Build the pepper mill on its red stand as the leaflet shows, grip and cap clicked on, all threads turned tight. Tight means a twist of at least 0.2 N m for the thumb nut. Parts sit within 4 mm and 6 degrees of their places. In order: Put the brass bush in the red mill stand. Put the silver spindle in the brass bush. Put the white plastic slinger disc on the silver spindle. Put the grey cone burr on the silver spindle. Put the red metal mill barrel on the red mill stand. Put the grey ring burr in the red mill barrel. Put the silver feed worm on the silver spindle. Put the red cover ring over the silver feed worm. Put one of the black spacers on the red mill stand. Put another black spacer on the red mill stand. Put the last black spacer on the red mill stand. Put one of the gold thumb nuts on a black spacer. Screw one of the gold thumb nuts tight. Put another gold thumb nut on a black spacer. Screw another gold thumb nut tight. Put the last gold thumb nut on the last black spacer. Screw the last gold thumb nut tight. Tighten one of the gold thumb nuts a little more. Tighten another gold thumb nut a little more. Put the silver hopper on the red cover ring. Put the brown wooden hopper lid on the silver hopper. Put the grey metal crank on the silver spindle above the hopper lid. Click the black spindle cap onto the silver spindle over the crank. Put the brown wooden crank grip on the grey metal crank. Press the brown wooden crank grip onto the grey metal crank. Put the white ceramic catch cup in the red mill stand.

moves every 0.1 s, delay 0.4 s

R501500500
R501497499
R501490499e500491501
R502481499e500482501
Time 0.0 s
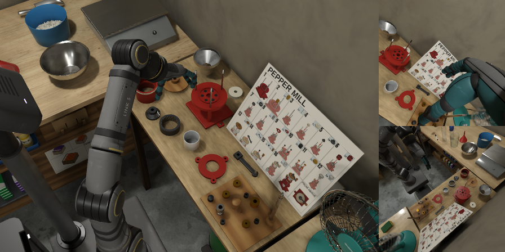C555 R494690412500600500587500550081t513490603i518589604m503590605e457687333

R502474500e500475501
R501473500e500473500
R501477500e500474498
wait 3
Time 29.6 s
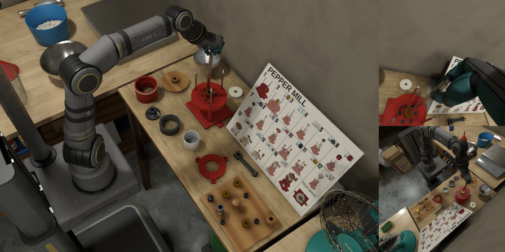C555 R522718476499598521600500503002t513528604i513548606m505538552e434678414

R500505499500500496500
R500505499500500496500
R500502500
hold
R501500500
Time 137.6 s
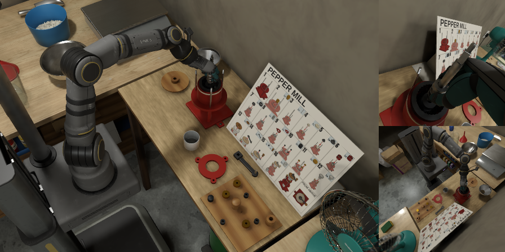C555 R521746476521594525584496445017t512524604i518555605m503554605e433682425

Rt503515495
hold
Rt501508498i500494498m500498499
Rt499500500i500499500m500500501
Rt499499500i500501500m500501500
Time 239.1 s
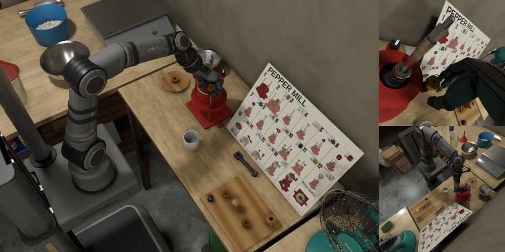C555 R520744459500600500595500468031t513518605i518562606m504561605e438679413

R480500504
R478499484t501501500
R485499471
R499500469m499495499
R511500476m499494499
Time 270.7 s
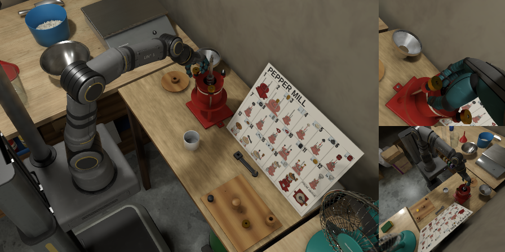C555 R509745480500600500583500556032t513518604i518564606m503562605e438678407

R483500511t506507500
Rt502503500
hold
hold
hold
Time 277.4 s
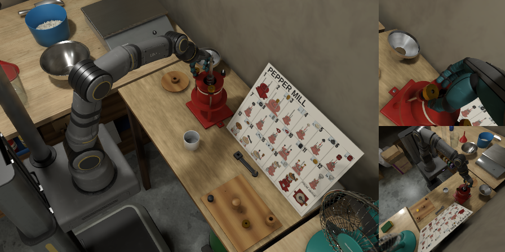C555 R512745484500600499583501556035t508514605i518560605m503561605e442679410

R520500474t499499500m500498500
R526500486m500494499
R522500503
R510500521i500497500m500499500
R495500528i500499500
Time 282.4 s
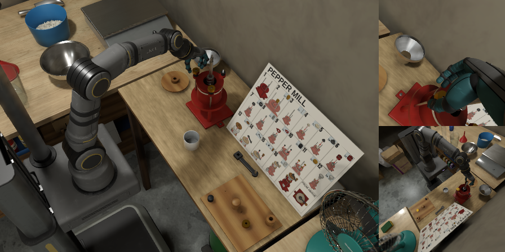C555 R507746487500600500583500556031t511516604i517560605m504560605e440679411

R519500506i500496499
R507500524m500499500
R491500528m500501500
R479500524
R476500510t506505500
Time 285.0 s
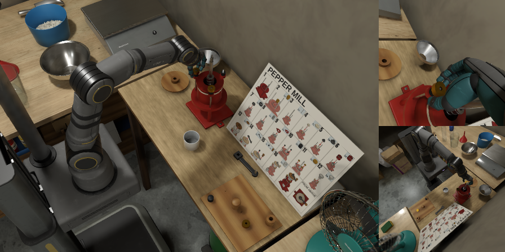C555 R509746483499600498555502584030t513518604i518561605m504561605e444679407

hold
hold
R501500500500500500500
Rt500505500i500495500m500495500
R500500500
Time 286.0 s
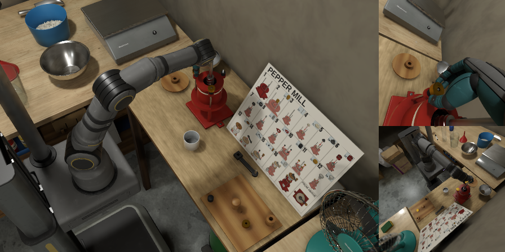C555 R509745483500600500496500600023t513521605i518557605m504557605e456684406

Rt502516496i500490497m500497498
hold
Rm500496498
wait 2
R500499500500511500500t501513496
R500500500500532500500
R500500500500550500500
R500500500500559499500t502514496i499490497
R501500500500561499500t504517495i499488497m500496499
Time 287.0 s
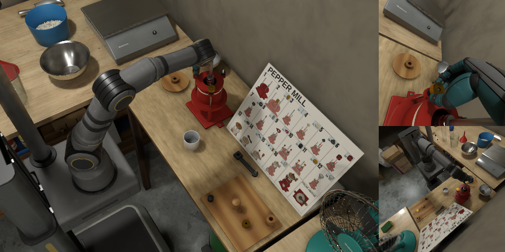C555 R509746483500600500496500600018t513523604i518555605m503554605e456684406

R501499500500559499500t504518494i499487496m501495498
R501499500501556499500
R501499500501541499500t505517494
R501499500501524498500
hold
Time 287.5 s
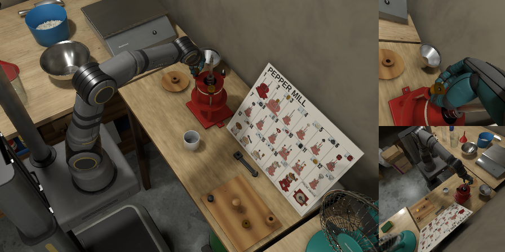C555 R509746483499600498554502584017t511524604i518555605m503554604e443679407

hold
hold
hold
hold
R501499500500522501500t506518495e500503511
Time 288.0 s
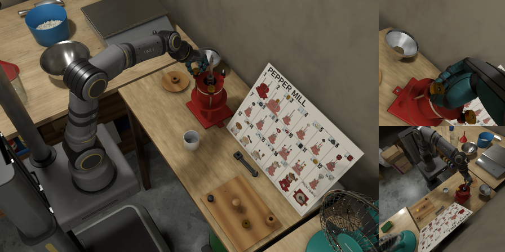C555 R509746483500600500589500546017t511524604i519554605m504554604e439678410

R501499500500540500500
R501499501500538499500
R501499501500524498500
hold
hold
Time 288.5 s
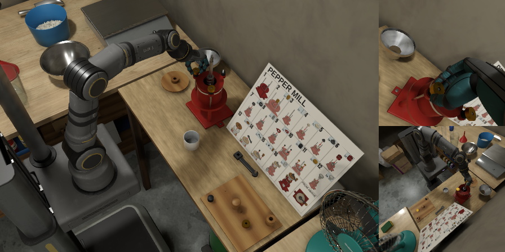C555 R509746483499600500594501535017t512524604i519555605m504554604e439678411

hold
Rt506519494m500495499
Rt503510497i499494498m500498499
Rt499500500i500499500m500500499
Rt500499500i500501500m500501500
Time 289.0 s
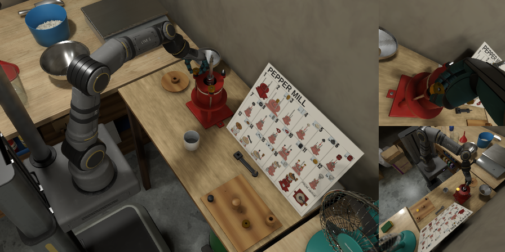C555 R509746483500600500600500508017t512524604i519554605m504553604e439680415

R501499500t501499500i500502500m500502500
Rt501499500i500502500m500502500
Rt501498500i500503500m500503500
Rt501495500i500504500m500505500
hold
Rt501498500
Ri499501500
R501500499500490501500
R500500499500472501500
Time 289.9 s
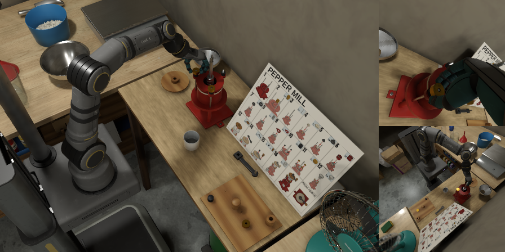C555 R509745483500600500600500508026t511520605i519559605m504558605e439680415

R500500499500455501500
R500500499500447500500
R501499499500445500500
R502498499501445499500
R502498500502449499500
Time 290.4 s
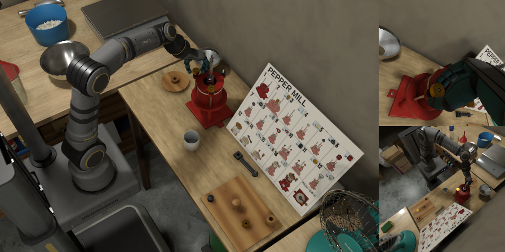C555 R509746483499600500598501518031t512517605i518561605m504561605e439679414

R503498500502464499500
R502498501502480500500
hold
hold
hold
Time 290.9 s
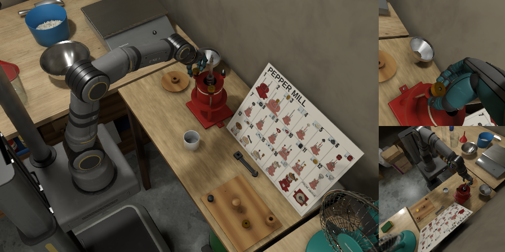C555 R509746483499600498560502580031t512518605i518561605m504561605e441679409

hold
Rt500501500i500499500
Rt500506500i500495500m500496501
hold
Rt500505500i500495500m500496500
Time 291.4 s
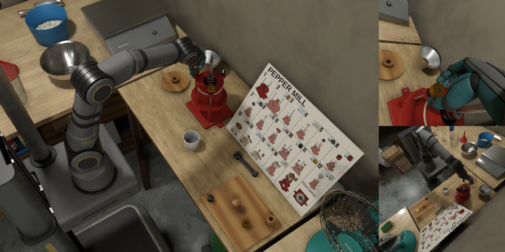C555 R509745483500600500545501589030t512518605i518561605m504561605e443679408

Rt501500500i500494500m500494500
Ri500499500m500494500
hold
Rt500507499i500495499m500499499
Rt501514496i500490497m500498498
Rt501516496i500489497m500497498
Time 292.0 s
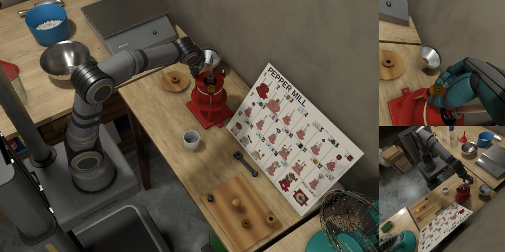C555 R509745483500600500545500589021t513521605i518555606m504555606e443679408

Rt501514496m500496498
Ri499490497m500495498
hold
R501499499500511500500
R501500499500528500500
R500500499499544500500
R500500499500553500500t502514496i499489496e483498511
R501499499500555499500t503516495i499487496m500495498
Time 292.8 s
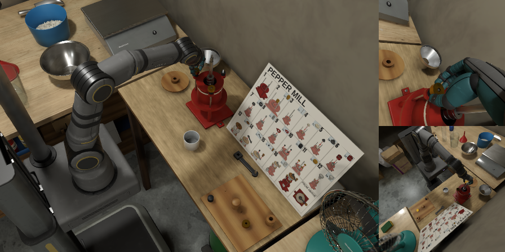C555 R509745483500600500545501589018t513523604i518554606m503554605e443679408

R501499499501542498500t504517495i498486495m500494498
Rt505518494i498485495
hold
R501499499t505516495i499487496m501495498
Rt505517495i499486496
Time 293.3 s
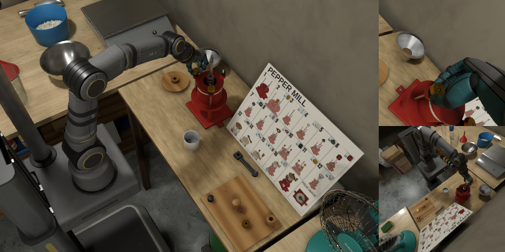C555 R509746483498600499585502553018t511524604i519555606m503554605e438678411

Rt505519494i499485495
R501499500500510500500
R501500500500530501500
R501499500500540500500
R501499500499532499500t505517495i499487495
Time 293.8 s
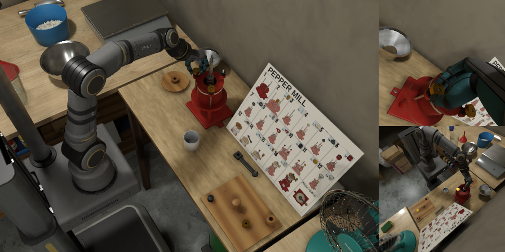C555 R509746483500600500594500534017t511524604i518554606m504553605e437679413

Rt506519494i499486495
hold
R500499499500502500500t507519494
hold
hold
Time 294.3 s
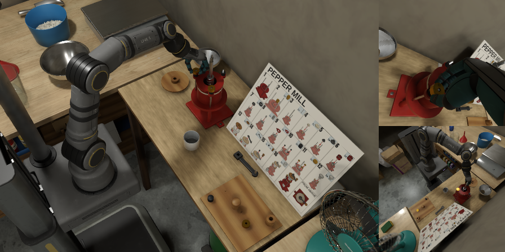C555 R509746483499600500600501505017t511524604i518554606m504553605e438680418

hold
hold
hold
R500499499t508519494
hold
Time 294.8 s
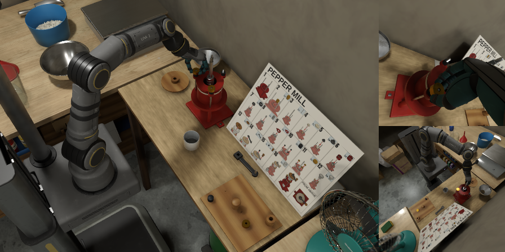C555 R509745483500600500600500496017t511524604i519554605m504553605e439681419

hold
Rt504511497i499492498m500497499
Rt500501500i500499500m500499500
Rt499499500i500501500m500501500
Rt500498500i500501500m500502500
Rt500498500i500501500m500502500
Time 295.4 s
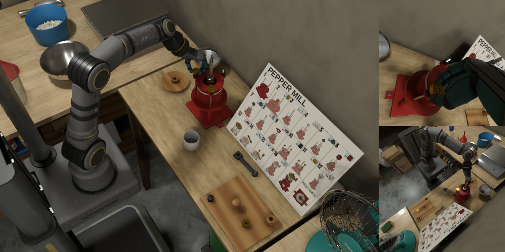C555 R509745483500600500600500496017t512524604i519554606m504553605e439681419

Rt500497500i500502500m500503500
Rt501496500i499506499m500505500
Ri499505499
Rm500503500
Ri500501500
R501499499500490500500t501500500
R501500499500470501500
R500500499500453501500i500499500
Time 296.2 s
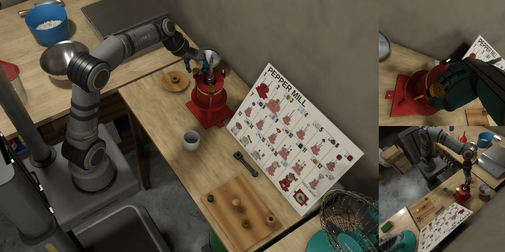C555 R509745483500600500600500496029t512518605i518561605m504560605e439681419

R500500499501445501500
R500499499501444500500
R502498499501445499500
R502498499502446499500
R503498500502453499500
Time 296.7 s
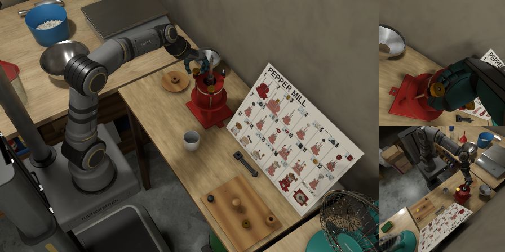C555 R509746483499600499598502521031t513518604i518562605m504561605e438679415

R502498501503469499500
hold
R500499500501494500500
hold
hold
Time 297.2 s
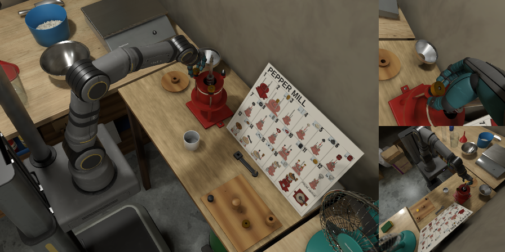C555 R509746482499600498557502582031t513518605i518561605m504561605e440679409

hold
hold
hold
R501500500
R501501500
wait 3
Rt500502500i500498500m500498500
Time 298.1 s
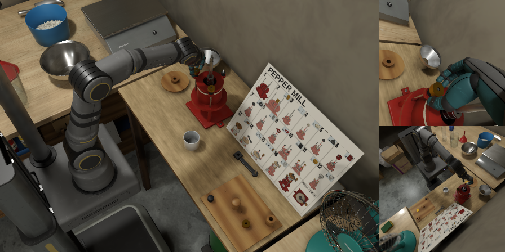C555 R509745483500600500544500590031t513518605i518561605m504561605e442679409

Rt500505500i500495500m500495500
Rt500505500m500495500
Rt500505500i500495500m500495500
Rt500504500i500495500m500495500
Rt500499500i499500500m500495500
Rt500506499i499496499m500498499
Rt501514496i499492497m500497498
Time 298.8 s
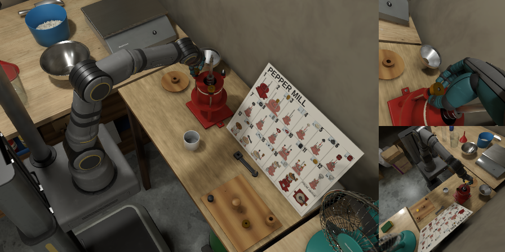C555 R509745483500600500544500590023t513521605i518557605m504557605e442679409

Rt501515496m500497498
Rt501513496i500492498m500496498
R501499500500502500500t501514496i500491498m500494498
R501499500500516500500i500490497
R501500500499534500500
R500500500500547500500t501515496
R501500500500553500500t502516495i499490497m500493498
R502499499501552499500t504517494i499489496m500492497e490500514
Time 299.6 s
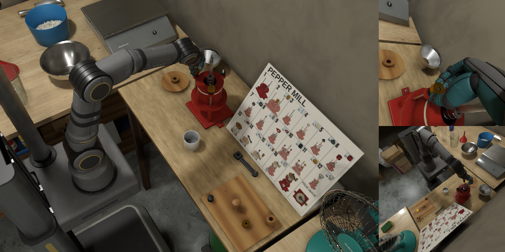C555 R509746483500600500544500590018t513524604i518555605m504555605e442679409

R502498499501538498500t505518494i498488496
Rt506518494m501492497
hold
hold
hold
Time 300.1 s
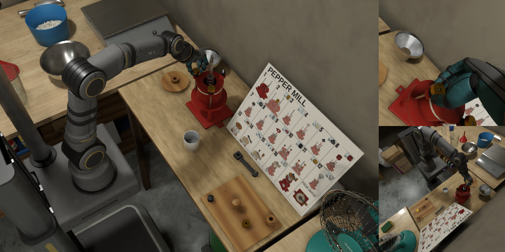C555 R509746483498600499586502550017t510525604i519554605m503555605e437678411

R502499499500504500500t507519494
R501499499500522501500
R501499499500539501500
R501499499500536500500
R501499500499523499500t508519494m500495498
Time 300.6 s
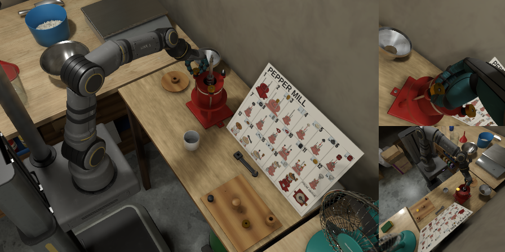C555 R509746483500600500594500534017t510524604i518554605m503554605e436678413

hold
Rt510519494
hold
hold
Rt505510498i499494499m500497499
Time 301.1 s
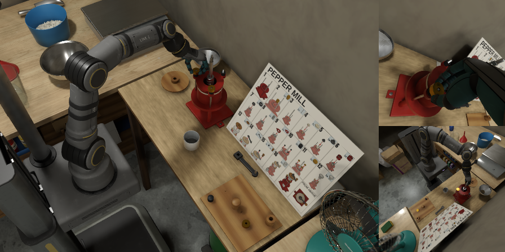C555 R509746483499600500600501501016t509524604i518554605m504553605e437680419

Rt499500500i500499500m500499500
Rt500499500i500501500m500501500
Rt501499500i500502500m500502500
Rt501499500i500502500m500503500
Rt501498500i500503500m500503500
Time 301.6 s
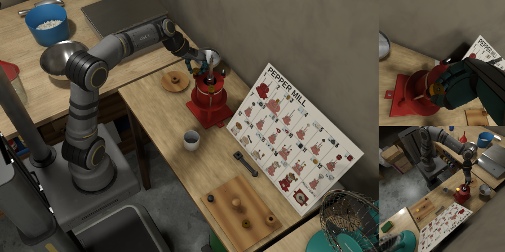C555 R509745483500600499600500496017t509524604i518554605m503553605e437681420

Rt502495500i500505500m500506500
Rt503496500i500504500
Rt503497500
Rt502499500
R500500499501489500500
R500500499501468501500t501500500
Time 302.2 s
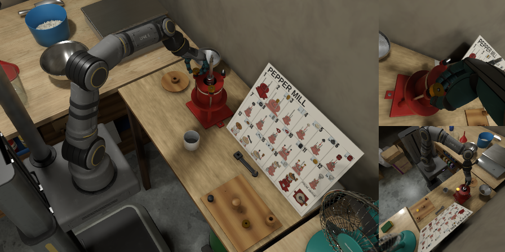C555 R509745483500600499600500496024t509521604i518558605m503556605e437681420

R500500499500451501500
R500500499500443500500
R501499499501442500500
R502499499501443499500
R503498499502444499500e518502488
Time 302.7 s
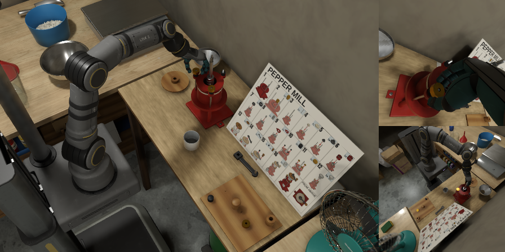C555 R509746483499600500600501508031t512517604i518561605m503561605e437680418

R502497500503456499500
R502497500503473499500
hold
hold
hold
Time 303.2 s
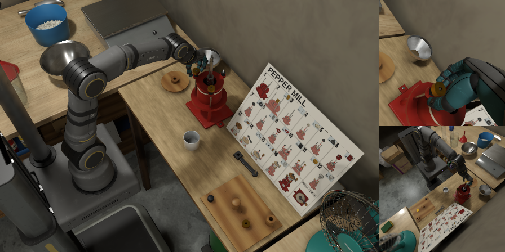C555 R508746483499600498570502571031t513517604i518561605m503561605e439678410

hold
hold
Rt500504500i500496500m500496500
Rt500505500i500495500m500495500
R501500499t500505500i500495500m500495500
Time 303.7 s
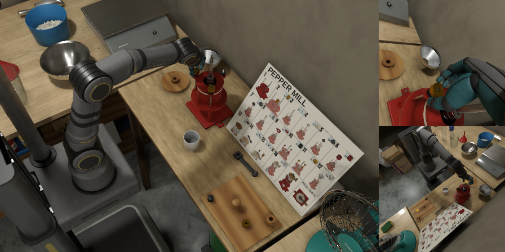C555 R509745483500600500544500590031t513517604i518561605m503561605e442679409

Rt500504500i500495500m500495500
Rt500504500i500499500m500495500
Rt500501500i500498500m500499500
Rt501508498i499493498m500498499
Rt501513496i499489497m501496498
Ri499490497
